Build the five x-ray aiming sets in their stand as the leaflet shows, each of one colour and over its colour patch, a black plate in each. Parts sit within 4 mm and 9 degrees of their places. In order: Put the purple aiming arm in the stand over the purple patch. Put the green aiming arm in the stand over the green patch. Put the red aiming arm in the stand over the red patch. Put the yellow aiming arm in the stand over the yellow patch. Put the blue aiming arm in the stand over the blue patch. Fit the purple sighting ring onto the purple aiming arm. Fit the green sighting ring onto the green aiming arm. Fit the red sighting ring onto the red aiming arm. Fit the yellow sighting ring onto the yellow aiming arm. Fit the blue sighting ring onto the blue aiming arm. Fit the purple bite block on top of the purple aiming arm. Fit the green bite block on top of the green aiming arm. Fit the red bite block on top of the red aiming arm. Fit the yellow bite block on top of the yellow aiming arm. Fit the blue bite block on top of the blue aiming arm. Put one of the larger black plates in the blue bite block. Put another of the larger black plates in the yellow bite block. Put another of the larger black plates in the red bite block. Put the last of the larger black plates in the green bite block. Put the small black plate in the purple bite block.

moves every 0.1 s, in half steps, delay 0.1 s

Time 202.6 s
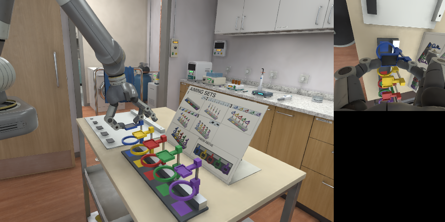C516 R468573439520597512582476553038t500468658i530602673m500529660r470603672e390432414

Ri500511491r500513491
Ri500508493r500507494
Rr500504497
Rr500502498
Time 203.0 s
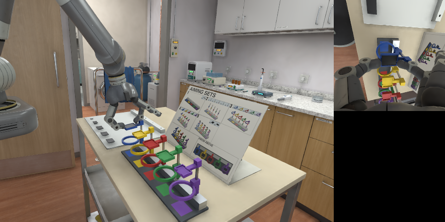C516 R468573439520597512582476553039t500468658i530620661m500530660r470622659e390432414

R500496500r500503497
R498484501i500501499r500504496
R496470505t500503500m500497500r500503497
R485464518i500499501m500497499r500503497
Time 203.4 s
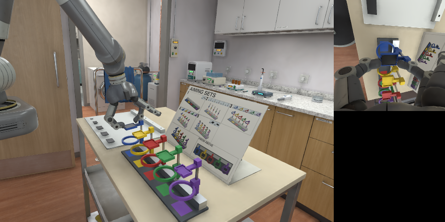C516 R468572439520597512582476553039t500468658i530624657m500530660r470621661e389432414

R472470535499500503500t500503500i500501500m500497500r500504496
R455496557498500504500i500500501m500498499r500504497
R443522573495500508500i500501499m500499500r500505496
R439538581494500510500t500501499i500498501m500497499r500504497
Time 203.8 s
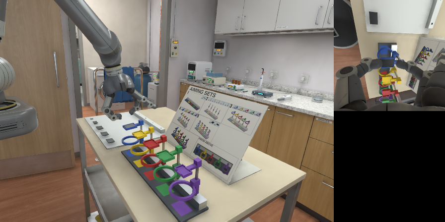C516 R463566444520597512582477552034t500470658i530625657m500527660r470620661e382430414

R438540583496500509500t500501500i500501499m500500501r500502498
R435540583495500508500i500504496
R434540581493500509500i500505496
R436540580494500510500i500504496m500501500
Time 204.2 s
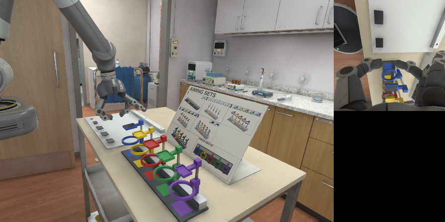C516 R448575464513599507584486553031t500471658i530622660m500526660r470624657e386432422

R437540582496500509500e530520547
R436540580496500509500i500501499
R438540579496500509500
R439538578496500509500
